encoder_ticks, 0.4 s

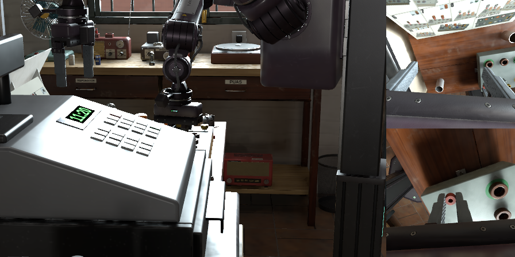R joints 97 -13 -108 93 -69 6 107, 325 132 109, -1 1 -100, 100 -2 -1, 17. L joints -35 143 34 96 -70 38 134, 508 299 314, 0 0 -100, -2 -100 0, 110. Torso joints 807. Base. Camera -175 1540 561, 30 -92 -26, -95 -31 0
3156,1904,819,3106,1259,2121,3262,17,1645,3672,2439,3141,1253,2484,3570,110,807,0,0,2048

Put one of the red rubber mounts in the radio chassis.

3155,1909,817,3111,1260,2118,3261,6,1645,3672,2438,3141,1253,2484,3570,110,807,0,0,2048
